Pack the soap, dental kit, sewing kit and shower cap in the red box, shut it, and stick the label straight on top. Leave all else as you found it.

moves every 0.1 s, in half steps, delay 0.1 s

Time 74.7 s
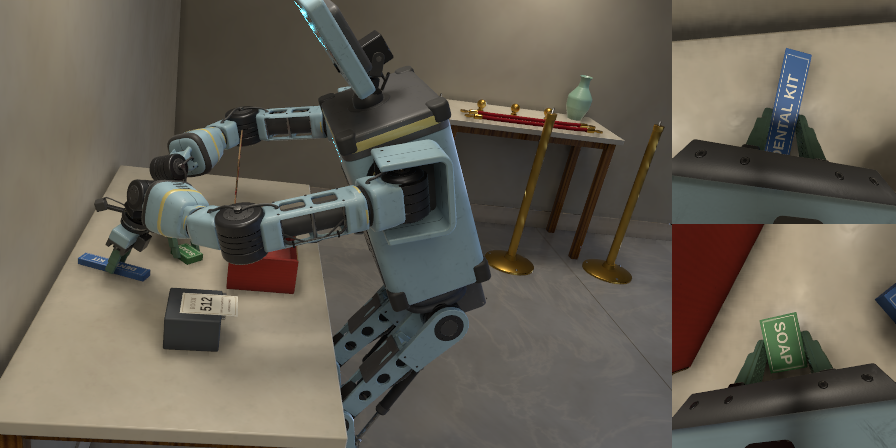C525 R435708623531591472432501427047e455645705 L396708596465593509526500596033e473647540

R494440506e494464508 L508442498
R494450506 L506450498
R496466504 L506466498
R498482502 L502482498
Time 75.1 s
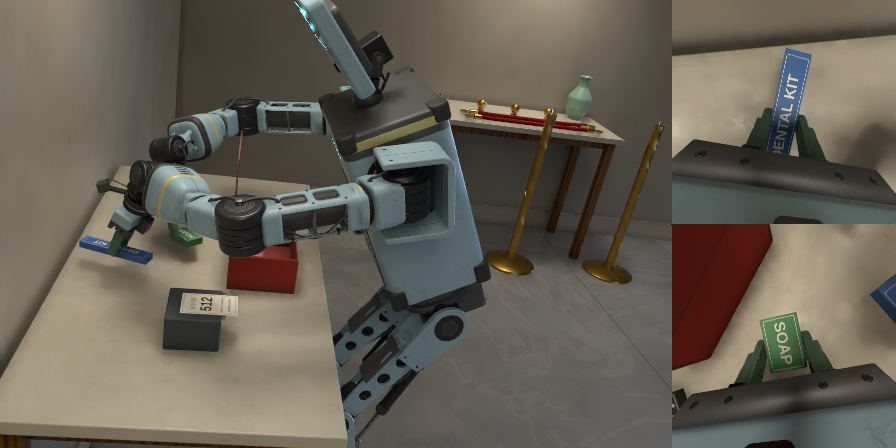C525 R434696624531591471432500427047e455639707 L397696596465593509526500597033e472642537

hold
hold
hold
R498492508500510500500 L503494478
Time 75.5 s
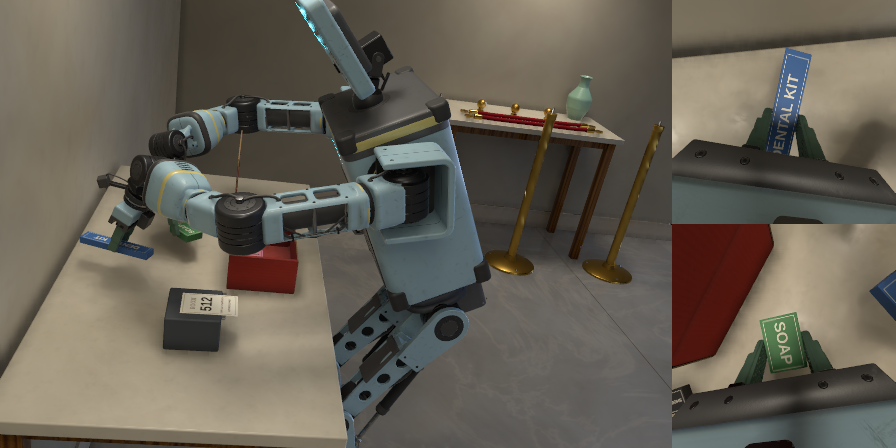C525 R434694624531591471432500427047e454638707 L397694596465593510526500597033e472641537

R493484514500520500500 L506486454
R491476518500528500500 L507478432
R489472521500534500500 L510476418
R487470523500538500500 L510474410
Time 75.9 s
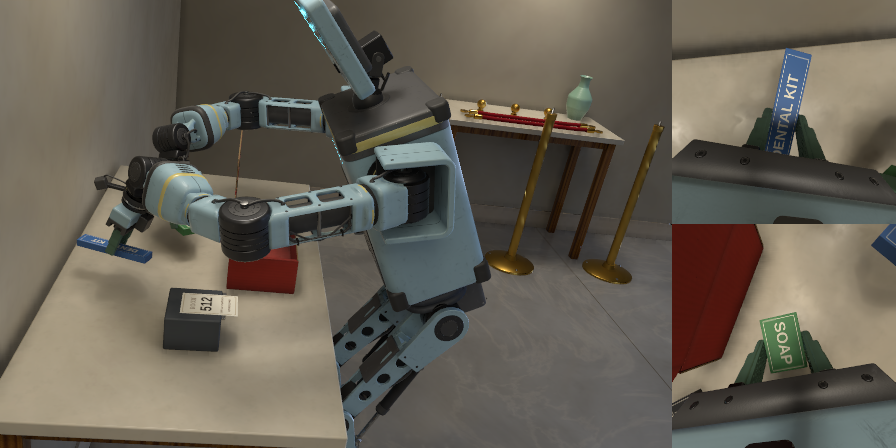C525 R433690627526591466420500439047e456636712 L399691585465593510526500597033e475640529

R487470523500538500500 L508472408
R487470523498538500500 L508472408
R489470525498538500500 L510474408
R489470525500538500500 L510474410498500500500
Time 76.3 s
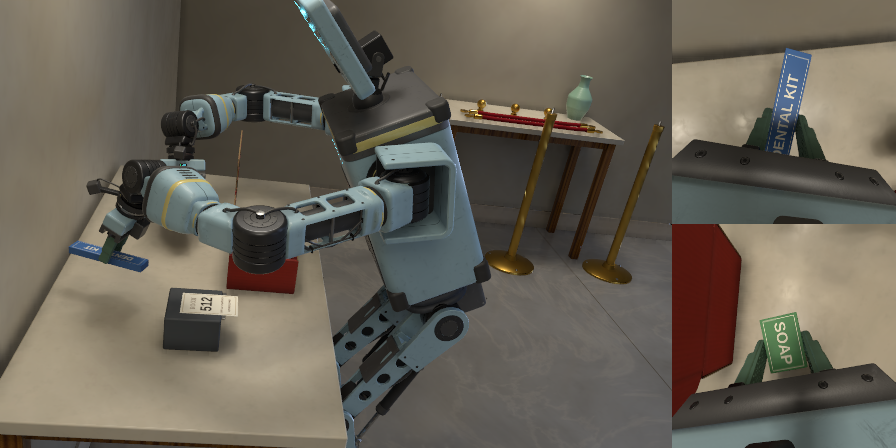C525 R430684633515590460406500465047e459633721 L401685564465593510526500596033e482637515

R487470525500536500500 L508474410
R487470525500536500500 L508474412e534480458
R487470525500538500500 L508476416
R487470525500538500500 L507480432
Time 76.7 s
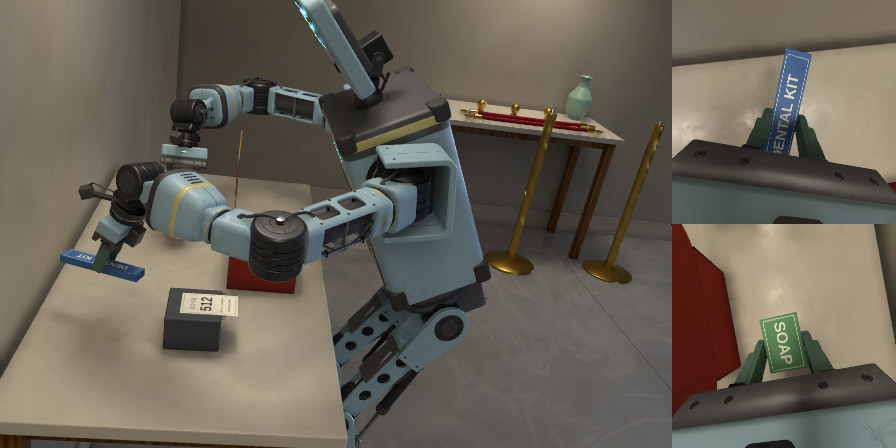C525 R427677638502590457400499493047e462629729 L404679545465593509526500596033e490634505

R489472527500538500500 L504488454
R489470527500538500500e517476525 L501492476
R487470527498538500500e515476521
R487470527498538500500
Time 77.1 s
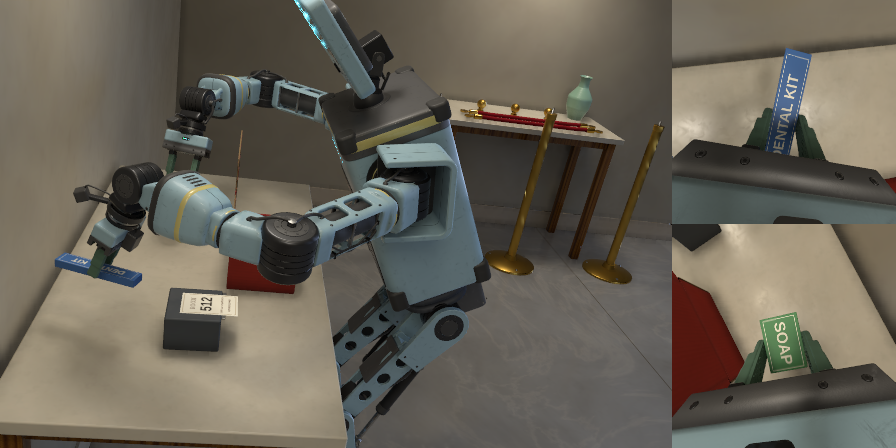C525 R424671644490590458403499522047e466625734 L405676536465593509526500596033e495632500

R489472527500536500500
R489470527500536500500
R489472527500538500500
R487470527500538500500
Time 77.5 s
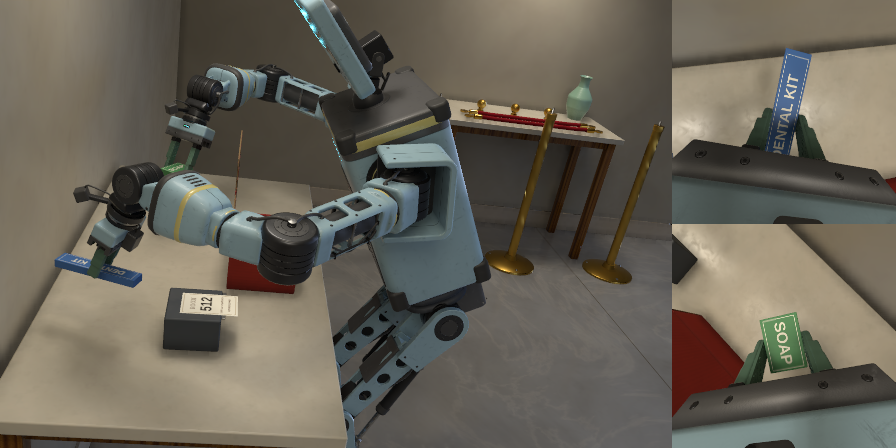C525 R421664650478590462413499549047e469621738 L405676536465593509526500596033e495632500

R489470527500538500500
R489470529500538500500
R489470529500538498500
R489470529500538500500e508480506
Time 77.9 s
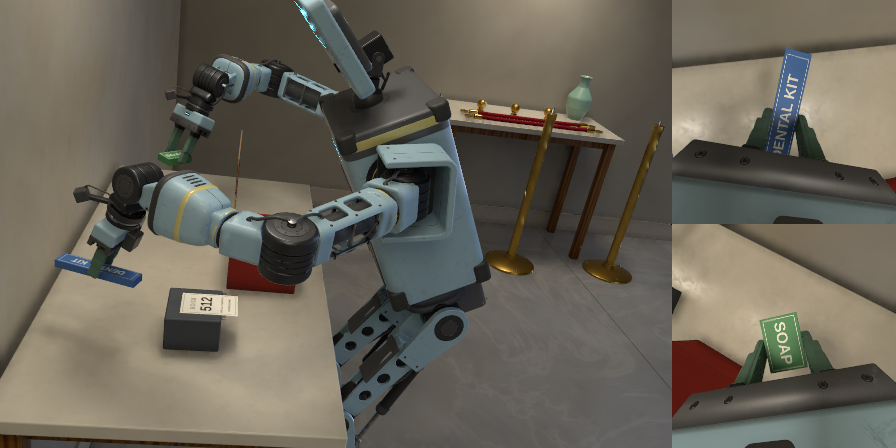C525 R418658656468590470431499572047e471618741 L405676536465593509526500596033e495632500

R491470530500538500500e506478502
R491470530500536500500e506478504
R491470530500536500500
R491474530500538500500
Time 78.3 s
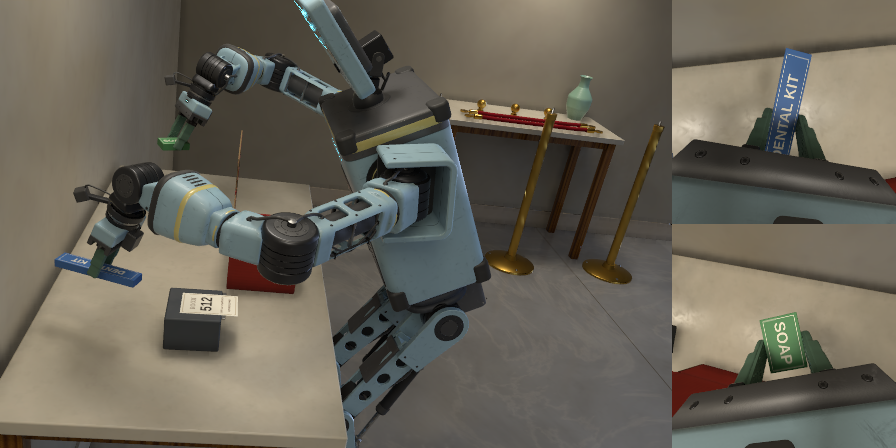C525 R416651663461590480454499589047e472613741 L405676536465593509526500596033e495632500

R491470528500536500500
R493476522500530500500
R495484516500520500500
R498492508500510500500
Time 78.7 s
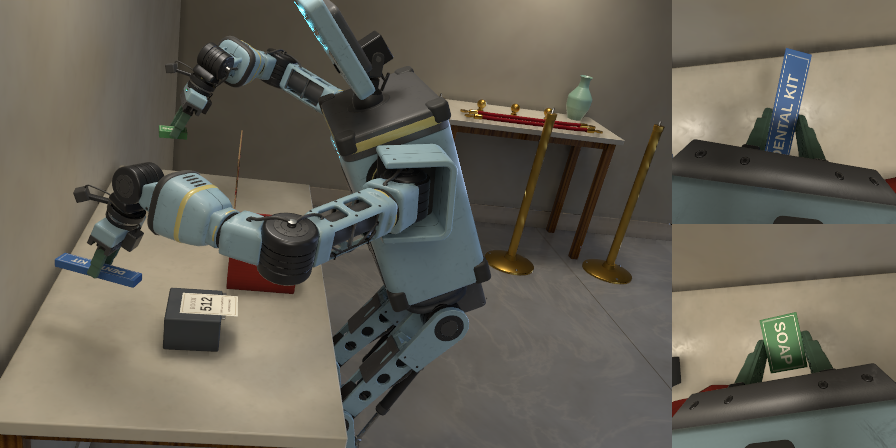C525 R414646668457590490477500597047e472610741 L405676536465593509526500596033e495632500

hold
R500500500
hold
B499500500
B493501499
B482502496
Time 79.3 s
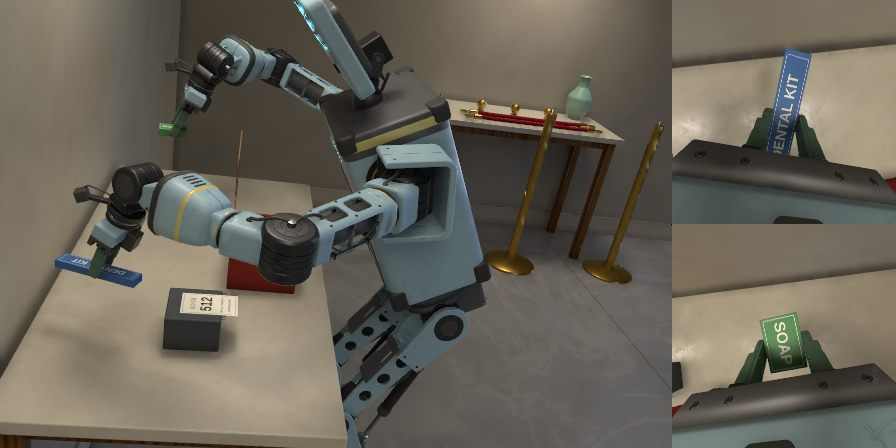C525 R413645669457590491480500598047e473609741 L405676536465593509526500596033e495632500

B470502493
B458503490
B449505488
B443506487
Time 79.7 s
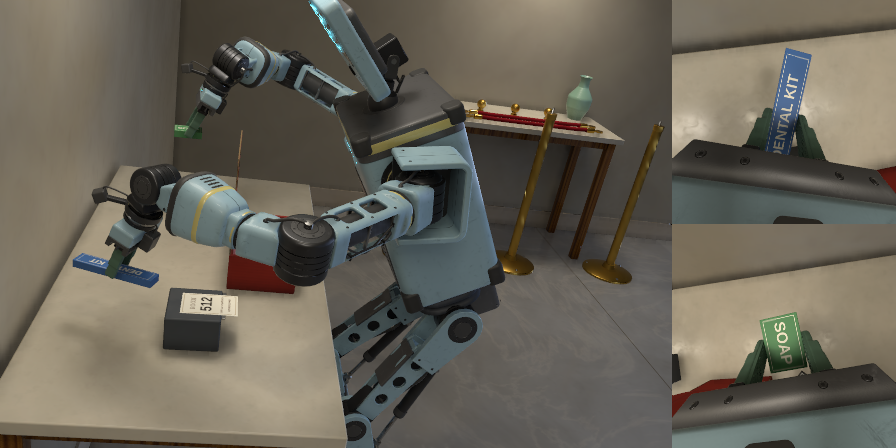C525 R426645672457590492482500598047e487609743 L415677540466593510528500596033e504632502

B439506486
B437505486
B438505486
B443505487
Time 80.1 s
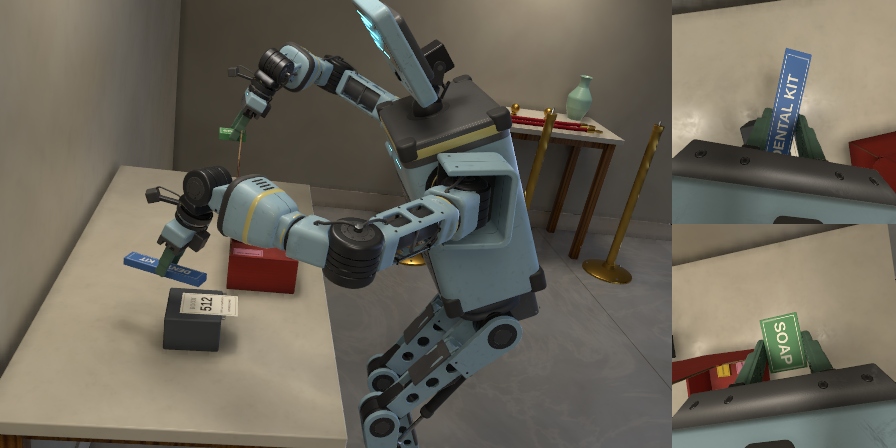C525 R455645678456590494486500599047e518610747 L438676546466593511532500595033e526632505

B449505488
B458504490
B469503492
B480502495
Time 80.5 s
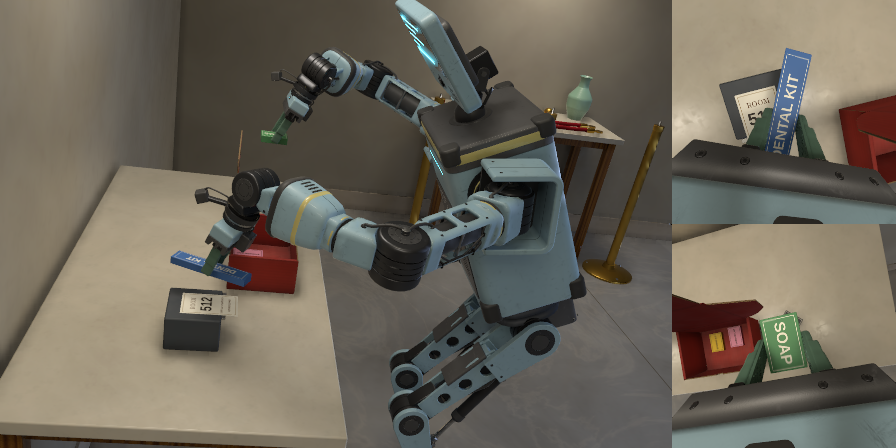C525 R481645682456590496489500599047e546610749 L459676552466593513536500593033e544632507

hold
hold
hold
hold
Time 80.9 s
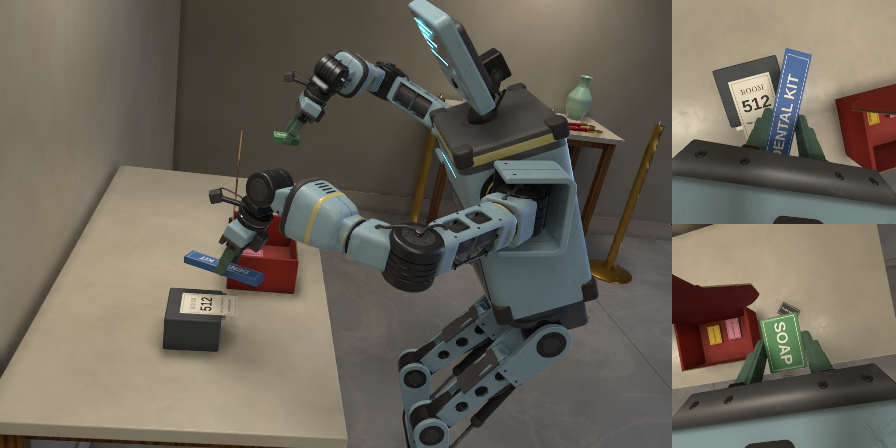C525 R486645683456590496490500600047e552609749 L463676553466593513536500593033e548632507

hold
hold
hold
hold
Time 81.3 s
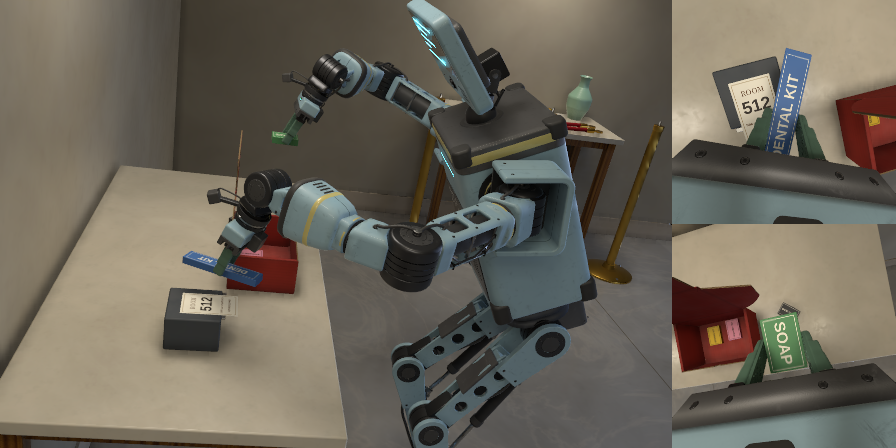C525 R486645683456590496490500600047e552609749 L463676553466593513536500593033e548632507

R499514480 L524500495500508500500
R496528458 L550502492500518500500
R495544438 L567504489500526500500
R494552426 L571502489502532500500
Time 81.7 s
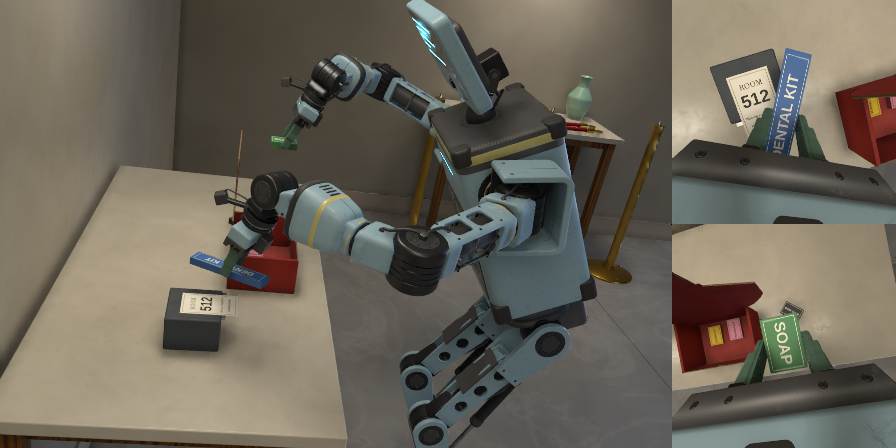C525 R485648679456590496490500600047e549610746 L468676552467593515542501591033e552633503

R492556420 L558500497504536502500
R492558420500502498500e453512442 L542500504504536502500
R492558420 L527498513502536500500
R492556420 L521494519502536500500
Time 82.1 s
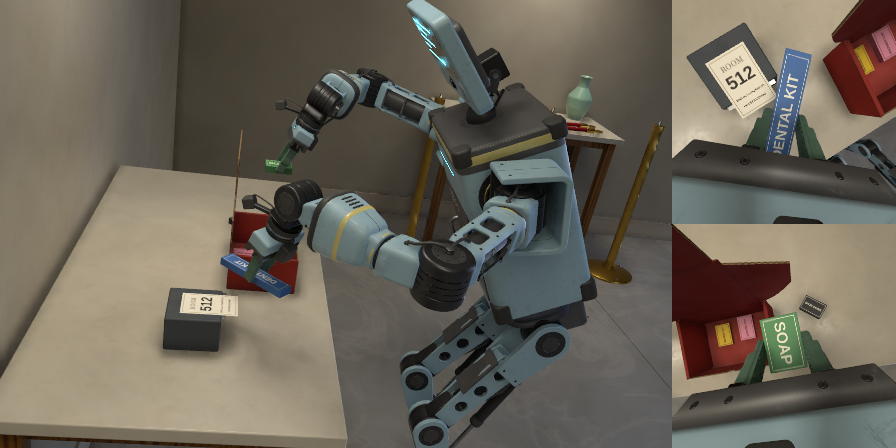C525 R484660662457590496491500600047e539613735 L481677551470592524564500577033e561633496

R494558420 L521494529502534500500
R494556422 L520492535502534500500
R492556422500500500500 L520490539500534500500
R492554426e473526431 L518488541500532500500
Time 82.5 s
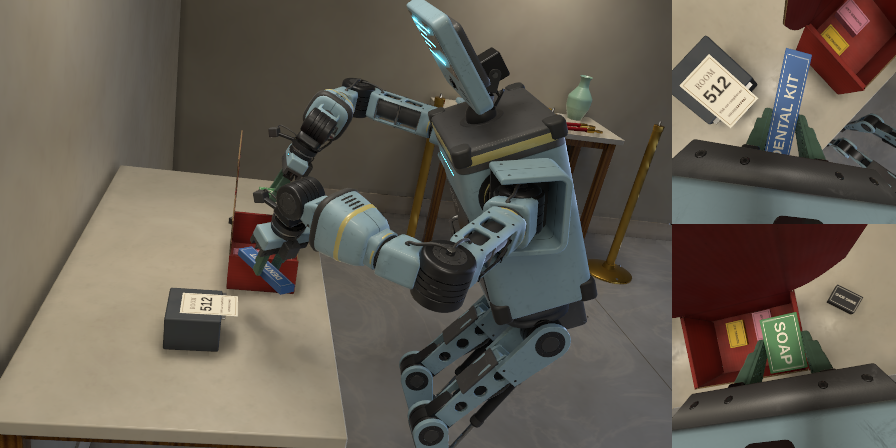C525 R483673644457590497491500600047e531619720 L485675557478592533582499557033e561634496

R495542442e481518441 L516490535500526500500
R498528460e490512463 L511492525500518500500
R499512478498500500500 L505494512500510500500
hold
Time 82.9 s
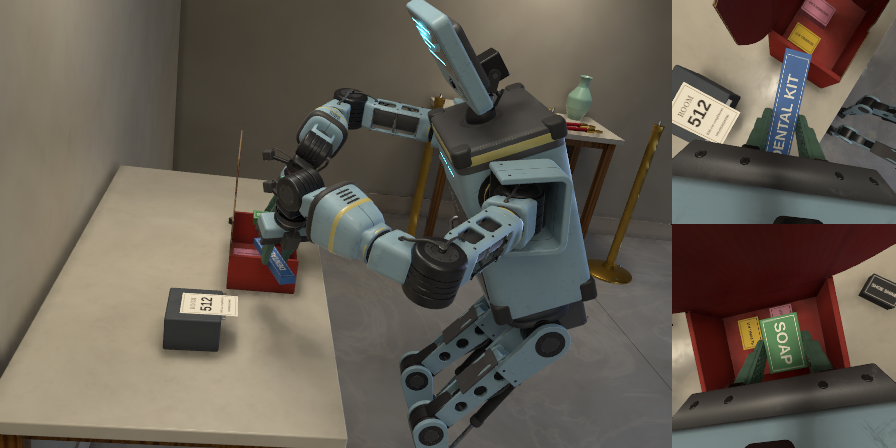C525 R482682631457590497491500600047e526623707 L488673565485592536592500540033e558634498

hold
L500500500
R500504500
R494522500
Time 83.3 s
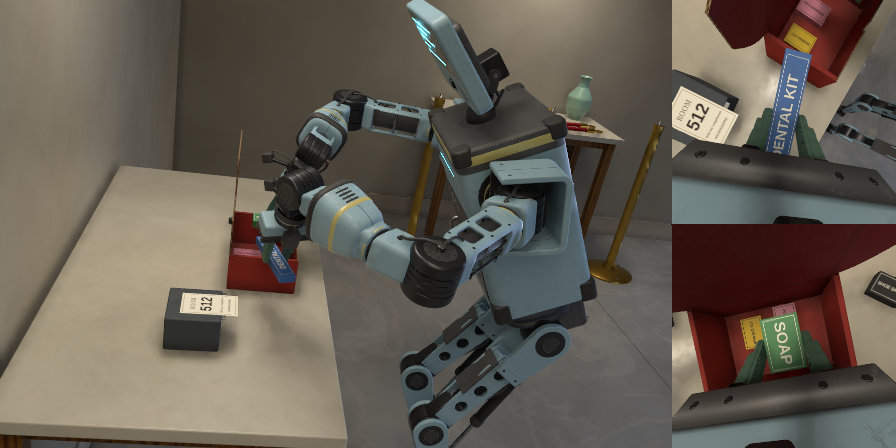C525 R482683630458591496491500600047e526624706 L489673565486592537592499538033e557634499

R488544499
R482562499
R478568499
R480564497
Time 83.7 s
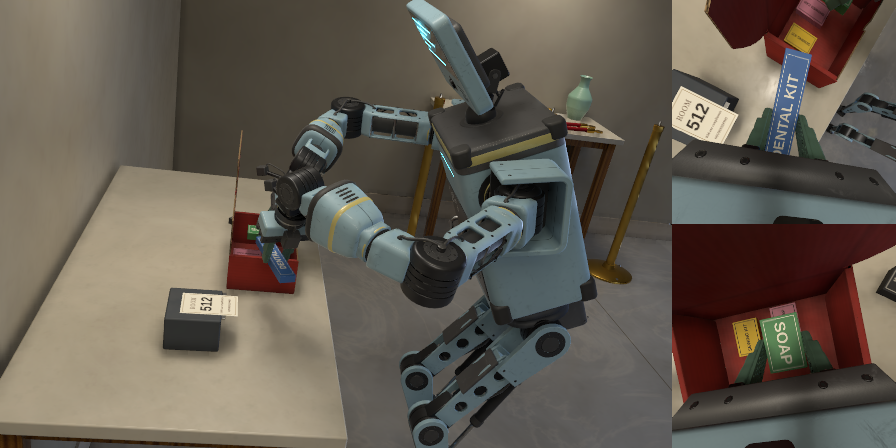C525 R479693630458591496491500600047e526629705 L489673565485592537592499538033e557634499

R484556499
R488540499
R492524500
R496510500502500500500
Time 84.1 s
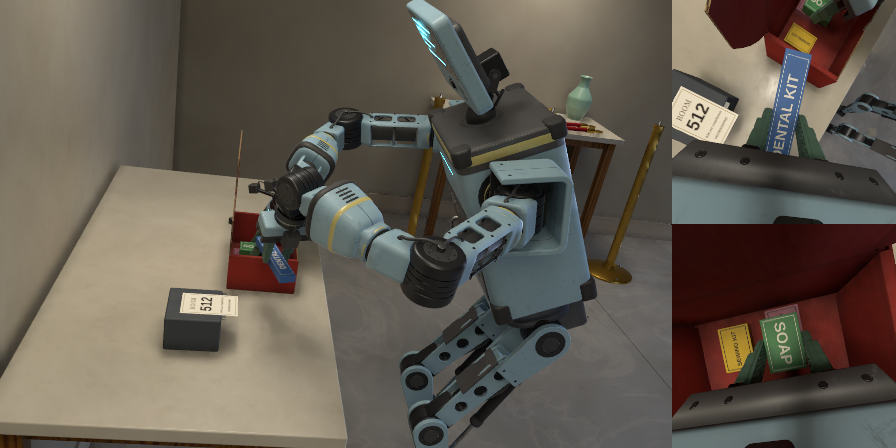C525 R475704629458591496491500600047e526636702 L489673565485592537592499538033e557634499

hold
R500500500
hold
R500502500500500500510
R500500500
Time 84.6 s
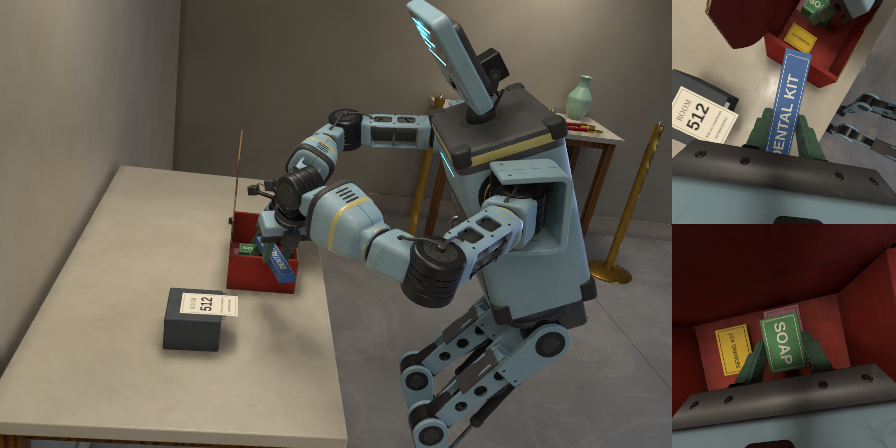C525 R475705629458591497491500600047e526637701 L489673565485592537592499538033e557634499

hold
hold
R502496500
R512476501e500480508
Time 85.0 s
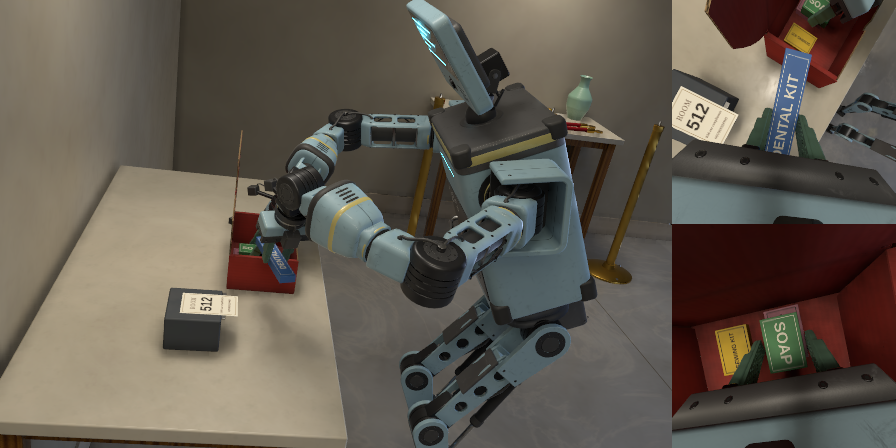C525 R475705629458591497491500600057e526637701 L489673565485592537592499538033e557634499

R524450501e499466514 L500500504
R534426502e501456522 L497504524
R540412502e503450526 L494508548498502498500
R538408508498490498500e506450534 L489510570498504496500
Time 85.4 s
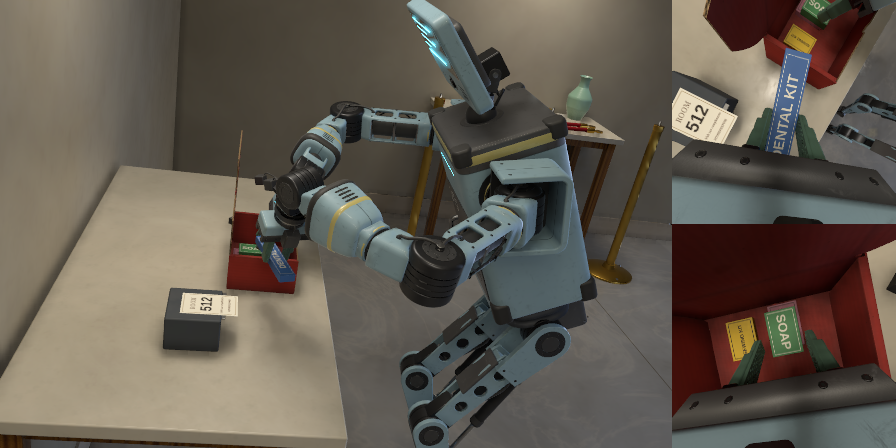C525 R480695630457590497491499600057e526630704 L488674567485592537592499538033e556634500

R529418515498478496500e512456545 L488512588500506496500
R517440519498470496500 L489510596500508498500
R505462520498466496500 L491506596498508498500
R497476522498464496500 L491506596498510498500e450496572
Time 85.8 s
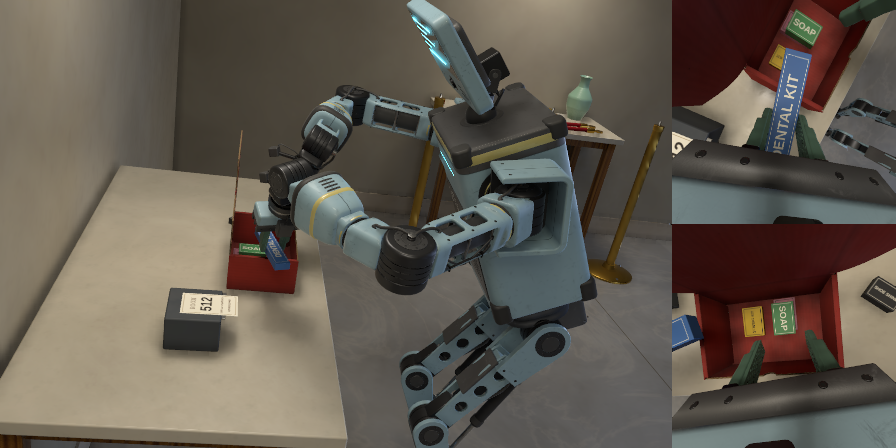C525 R486678633460591490477501597057e528621713 L486676585490593536594497534033e545635511

R491480526498462496500 L489508596498514500500
R488480531498462496500 L485512595500516502500
R488476537500464498500 L481516593500518502500
R486470543500464498500 L480520589500520504500
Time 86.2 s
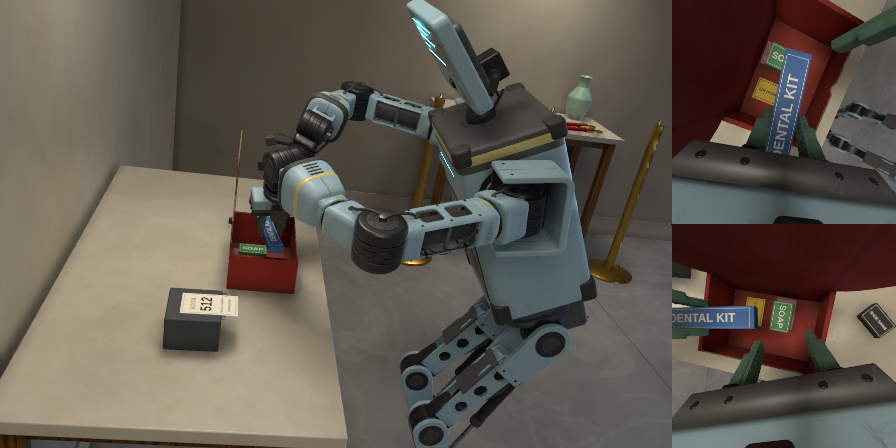C525 R485673638467592479451503587057e531620722 L483678606494593536597497525033e535635527

R481464551500462498500 L478520585500518504500
R477458561500462498500 L481518567500514504500
R475452569502464498500 L488514545500512504500
R473450571504464500500 L493506522
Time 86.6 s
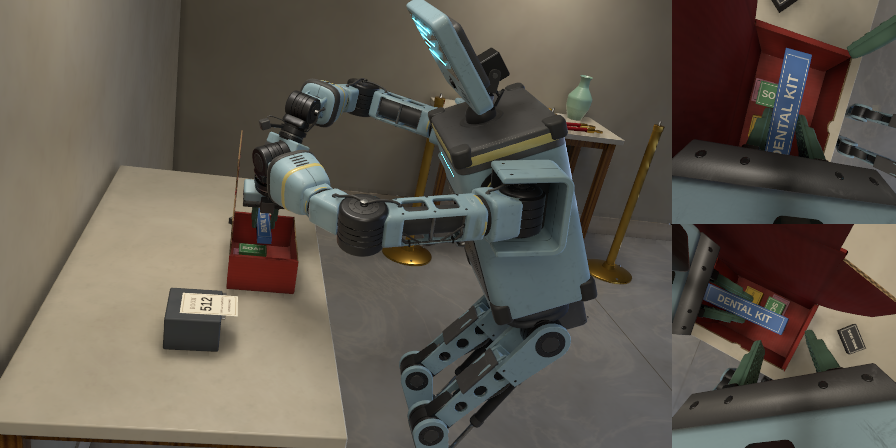C525 R481665650476593471429504570057e536619730 L478682624497593536599499511033e529637545

R471452567504462500500
R469458559502462500500
R467466550502462500500
R468478540504462500500 L500500500
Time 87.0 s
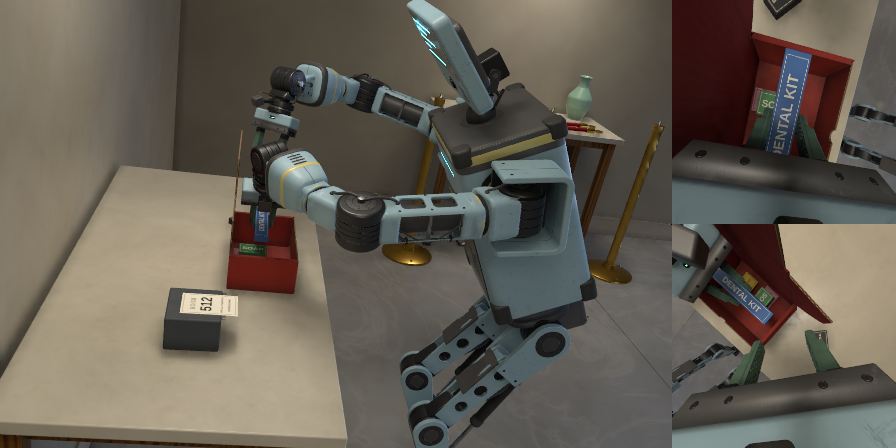C525 R474655664485593467412503548057e538617734 L477683627497593536600500508033e529637548

R468486530506464502500
R467494518506464502500
R467500510504462502500
R466506504504464502500
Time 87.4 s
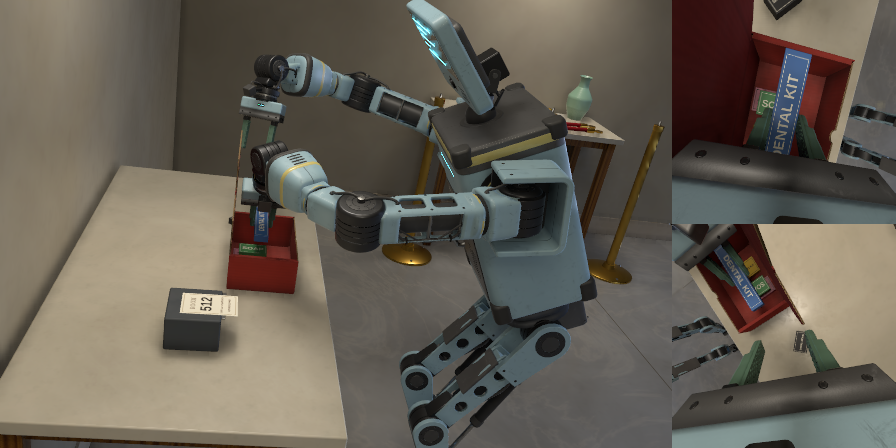C525 R466651671494594467402502522057e534616728 L477683627497593536600500509033e529637548

R468508504504466502500
R474506503504472502500
R482504503504480502500
R492502502502490502500
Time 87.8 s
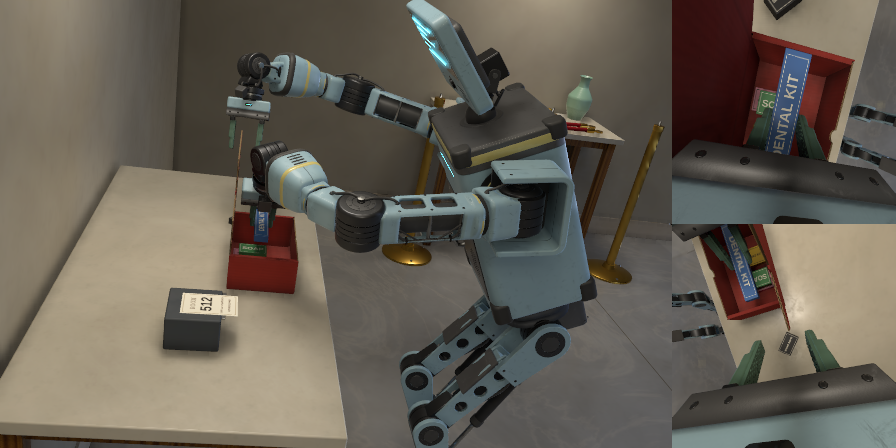C525 R460652672502595468400501497057e529615716 L477683627497593536600500509033e529637548

hold
R500500500500500500500
hold
hold
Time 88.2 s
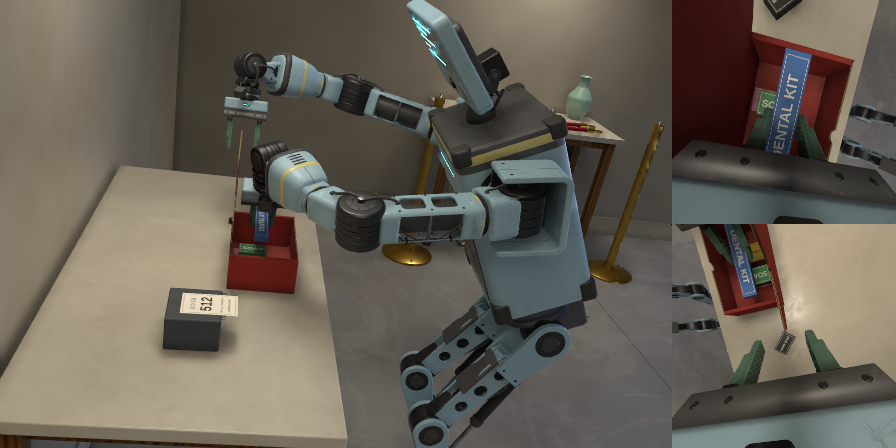C525 R458652672502595469400500492057e529615714 L477683627497593536600500508033e529637548

L498526498
L498552498
L498568498
L498566500
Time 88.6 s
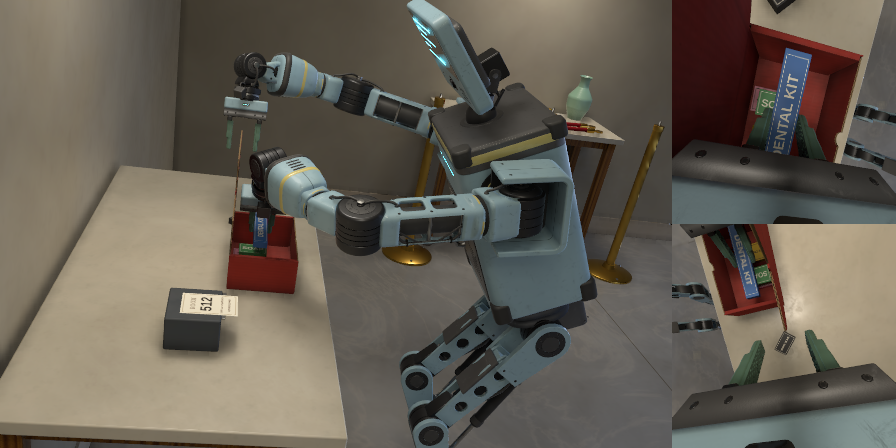C525 R458652672502595469400500492057e529615713 L477689627497593536600500508033e529640549

L500552500
L500532500
hold
L500504500
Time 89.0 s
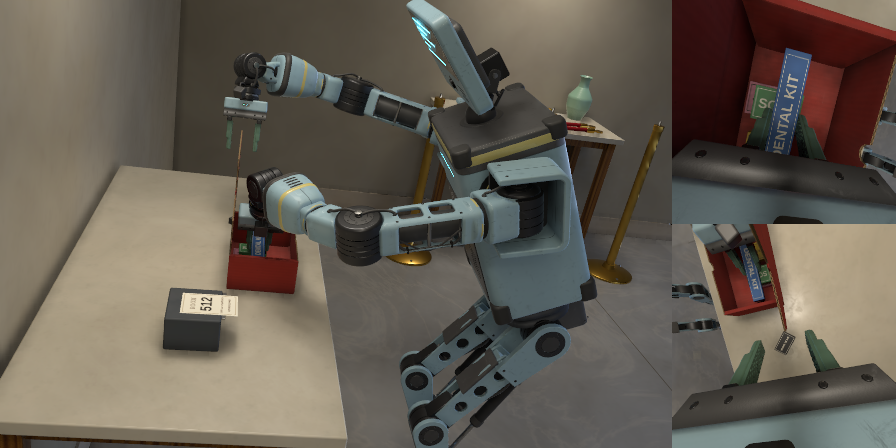C525 R458652672502595469400500492057e529615713 L477700627497593536600500509033e530646550

L500502500498500500500
hold
L500502500500500500510
hold
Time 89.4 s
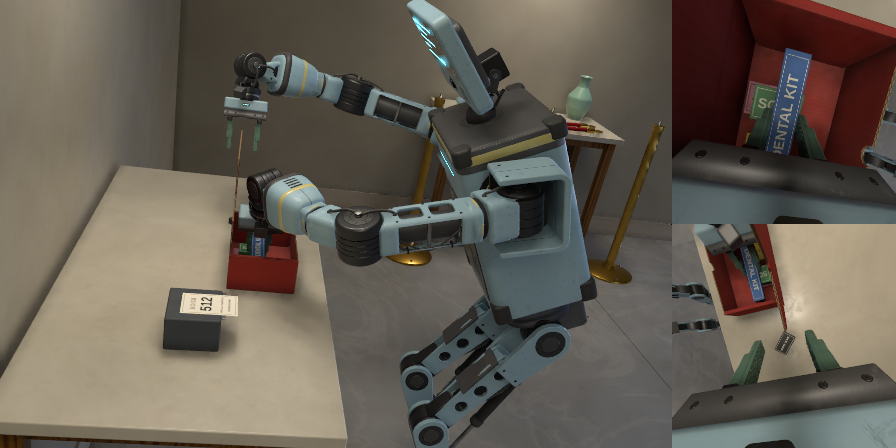C525 R458652672502595469400500492057e529615713 L477700627497593536600500509033e530646550

L500498500
hold
L500494498
L500478490
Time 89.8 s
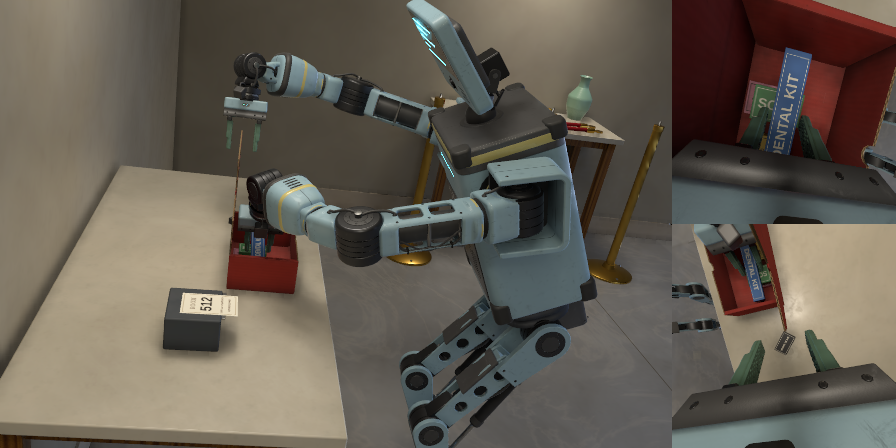C525 R458652672502595469400500492057e529615713 L477700627497593536600500509043e530646550

L501454482
L501428470498500502500
L508418460496500504500
L519430449491500514500
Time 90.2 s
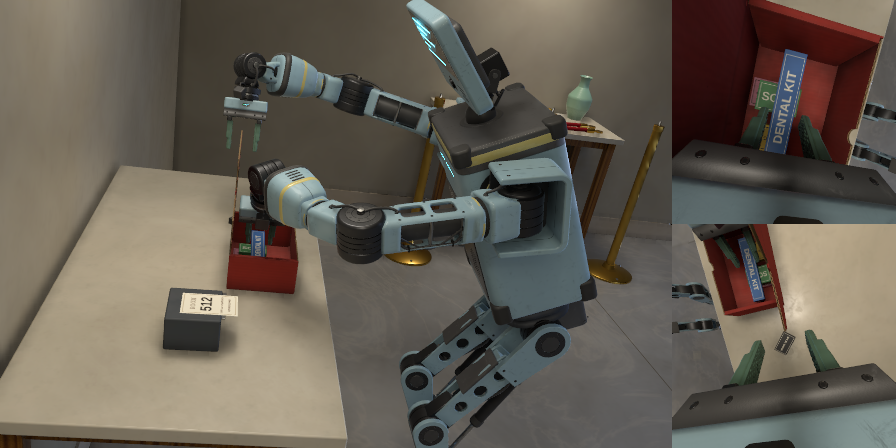C525 R458652672502595469400500492057e529615713 L477691623497593535600500509043e530641545

L529452441487500523500
L535478444483500527500
L535494446483500527500e521476441
L529494433483502527500
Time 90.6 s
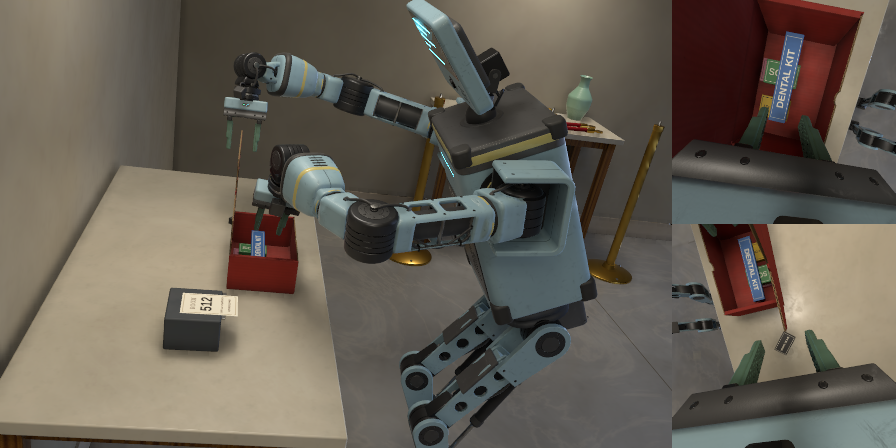C525 R458652672502595469400500492057e529615713 L483679611482595526598517508043e533634531

L520484419485502523500
L506472410489504515500
L495462408496506506500
L484456411500506498500
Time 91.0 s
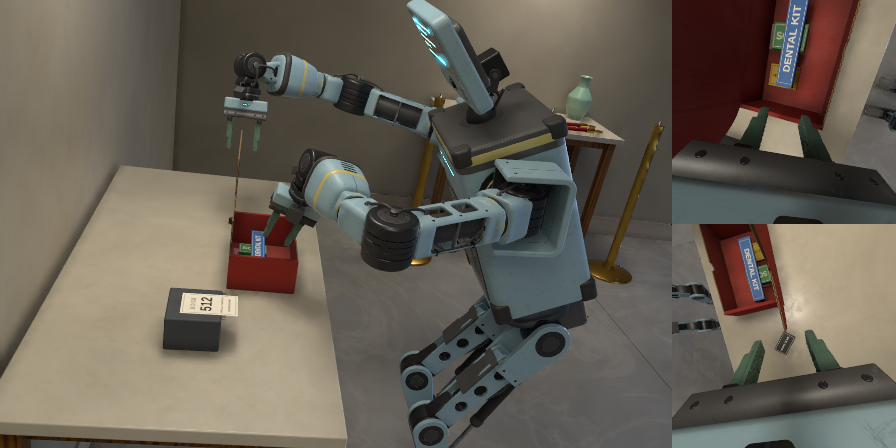C525 R458652672502595469400500492057e529615713 L487676594466593516594534503043e541629516

L474454417502506492500
L466452420507504488500
L459450428511502485500
L451456448513500479500
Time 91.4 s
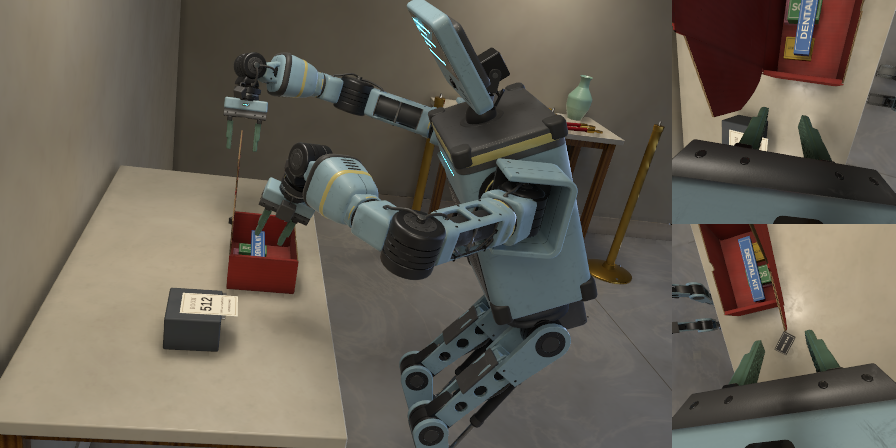C525 R458652672502595469400500492057e529615713 L483666575471593520595530500043e549626506

L441464469517498475500
L440474493519494473500
L445482509517492475500
L457488514515494481500
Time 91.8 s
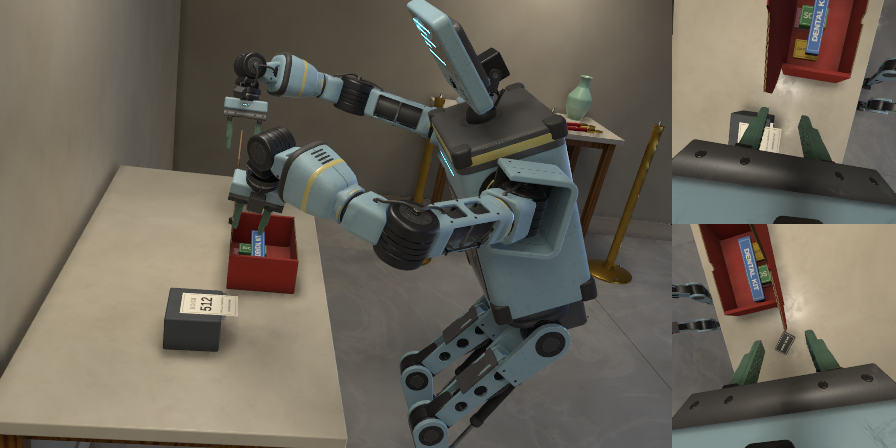C525 R458652672502595469400500492057e529615713 L471657567488594533599512505043e544624512

L469492511511496487500
L484496503504496492500
L494498502
hold
